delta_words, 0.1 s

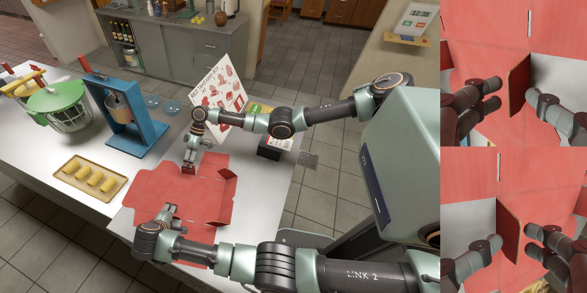R -147 739 518, -28 80 -53, -3 -56 -83, 22, tips 0 -20 145, 12 19 146, -12 19 146. L -190 738 292, -1 81 59, -23 57 -79, 24, tips 0 21 145, 12 -20 147, -12 -20 147. Base. Camera 796, -1 76 65, 100 1 0

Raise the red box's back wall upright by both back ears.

R left 1 near 1 close 8t500505500i500496500m500496500 L left 2 away 2 close 7t500496500i500505500m500505500 B500500500
